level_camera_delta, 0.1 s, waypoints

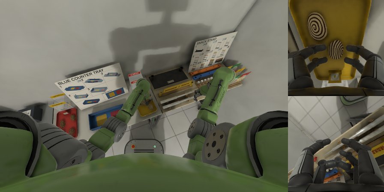R 399 659 331, 0 100 0, -96 0 26, 26, tips 18 -21 146, 18 22 146, -18 17 145, -18 22 97. L -7 799 369, 0 100 0, -95 0 -32, 44, tips 18 30 131, 18 -30 131, -18 -29 131, -18 29 131. Base. Head 0 62. Camera 819, 0 88 47, 100 0 0

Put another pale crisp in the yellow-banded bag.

R500500500500500500499t500500500i500499501m501500500r500500500 L500505500500499500501t500499499i500500500m500500500r500500500 B500500500 E503499
